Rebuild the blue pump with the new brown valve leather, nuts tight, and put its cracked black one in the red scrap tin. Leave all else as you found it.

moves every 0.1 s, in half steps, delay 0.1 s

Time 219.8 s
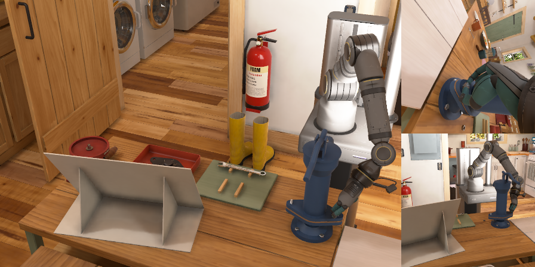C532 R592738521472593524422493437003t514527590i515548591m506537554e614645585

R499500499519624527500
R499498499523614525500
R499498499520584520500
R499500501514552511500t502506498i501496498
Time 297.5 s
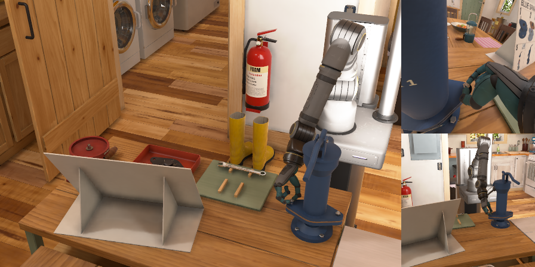C532 R562738534526584453410504458003t513527590i515549591m505538552e604635600

Rt500499500i500501500
R499498499499504499500t500498500i500502500
R501498499t500498500i500502500
Rt500497500i499503500
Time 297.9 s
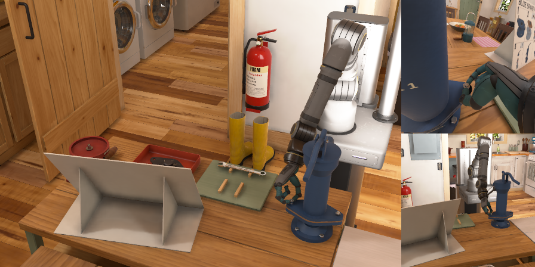C532 R562738534526584452409505460006t513526590i515550591m505538552e605635600

Rt500496500i499504500
Rt500498500i499504500m500500502
Rt501499500m500499505
Ri500502500
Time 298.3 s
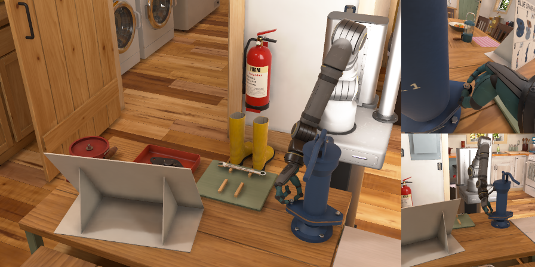C532 R562738534525584452408505460011t513522590i515555591m505538554e605635600

Rm500500505
R497500500501488504500m500500505
R497500500509452514500m500500505
R496500499513412524500
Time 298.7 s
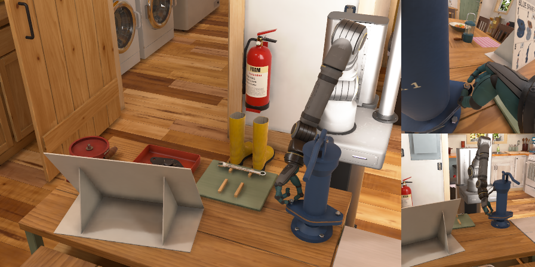C532 R562738534526584453409504458012t514522590i515556591m505537560e605635600

R496498499515378531500e435514504
R497498497510360532500
R499500499503350525500
R499502501500346514500
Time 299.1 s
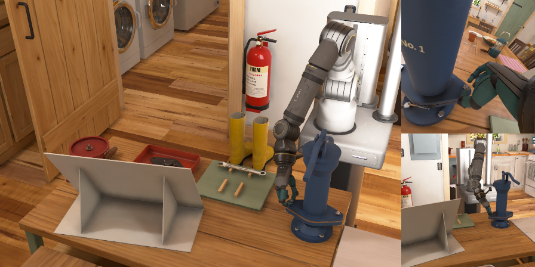C532 R562737533533591476449495414012t514522590i515556591m505537562e597636600

R499504504494346500500
R497504506491348489500i500497500
R499504504491356475500i500495500
R499504504493364468500
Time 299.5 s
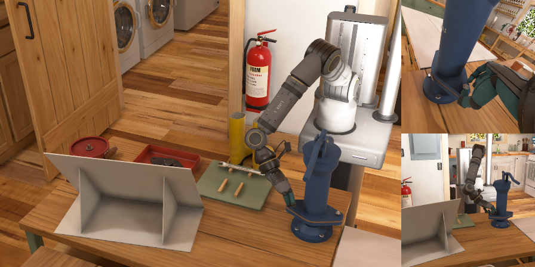C532 R562738533541591506535490407011t514522590i515554591m505537562e582652590

R500504503497390469500i500495500
R503504503500422475500t500501500i500499500
R503502503501454484500t500504499i500497498m500500499
Rt501507498i501495497m500500497
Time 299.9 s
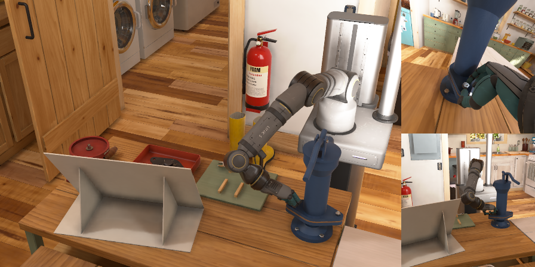C532 R562738534545585527573482434008t514523590i515551592m505537562e574673584

R501500501500494497500t501508498i501493497
R500500500500504500500m500500497
R499500501499528507500t500505498i501493497m500500497
R499500504499560518500t500506498
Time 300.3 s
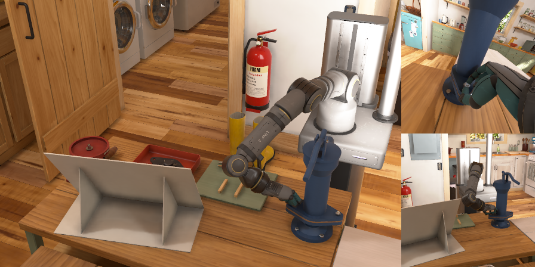C532 R563738534545585528574481436004t515527589i515550591m505537559e573674584

R497500506500590528500t500506498m500500497
R499498507506610534500
R499498507510620530500t500507497i501493497m500500498
R500498508513624518500m500500498
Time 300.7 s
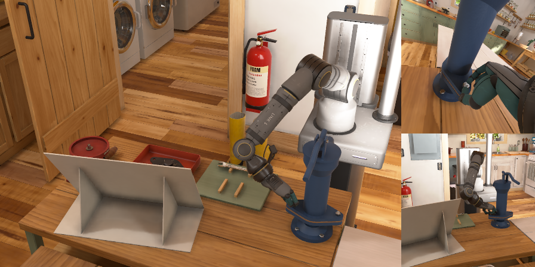C532 R562738533540591505534491406004t515527590i515548591m505537555e583652590

R500500508510628507500
R500500508508628500500
R500500508506628491500t501509496m500501498
R502502510501628482500
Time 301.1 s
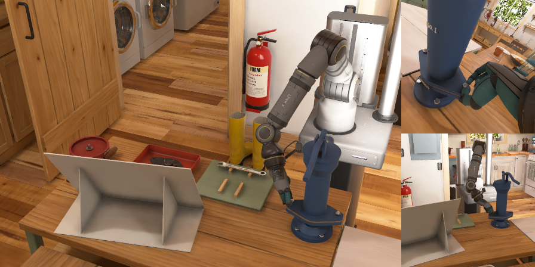C532 R562738533535593486477494403004t514526590i515548591m505537554e591641596

R503502508495626473500
R503502506488626466500
R504502504488604469500
R503502503490572479500
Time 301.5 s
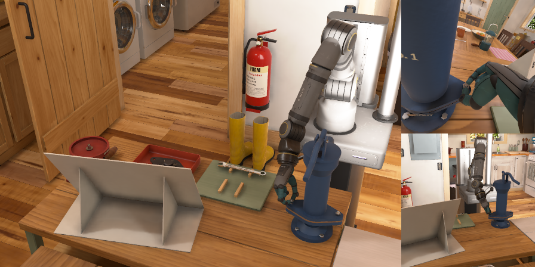C532 R562738534530587462421500438004t514527590i515548591m505538552e598635601

hold
hold
R499500499499506499500t501504499i501496499
R499498499499504499500t500499500i500499500
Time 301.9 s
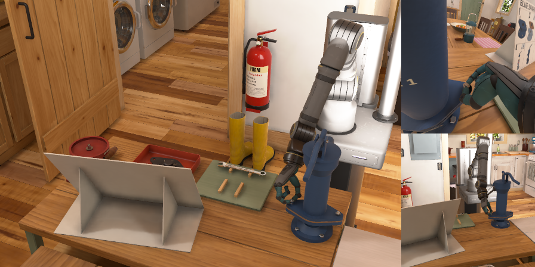C532 R562738534526584453409504458004t514527590i515549591m505538552e603634600

R500498497499504499500i500501500
R501498499499504499500t500498500i500502500
R500498500503482506500t500498500i500503500
R500500500510444515500t500497500i500503500
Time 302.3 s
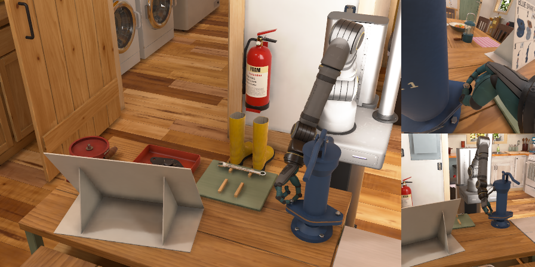C532 R562738534525584452409504459006t514526590i515550592m505538552e604634600

R497498497514404525500t500497500i499504500
R496498496513376532500i499504500m500499502e434516505
R496498496509360531500m500499506
R497500500502350524500t501500500m500498506
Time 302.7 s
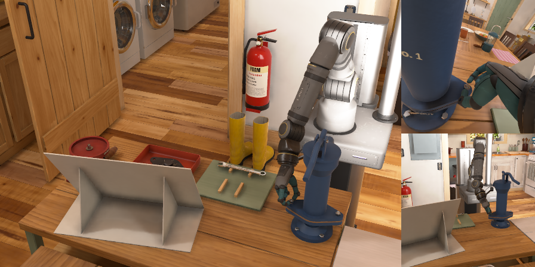C532 R562738533532591473444496417011t514522590i514555592m505537554e595636601

R500504503499346513500m500499506
R499504504493346499500m500500504
R499504504491348486500i501495500m500501504
R499504504493356473500
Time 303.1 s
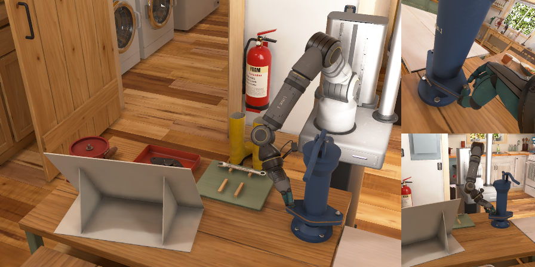C532 R562738533539592500520491402011t514522590i515555592m505536561e584647594

R499504504495368468500i501495500m500500502
R501504504498396470500t500501500i500499500
R501504504500428477500t500504499i500498498m500500499
R503502503500460486500t500507498i500495497m500500497
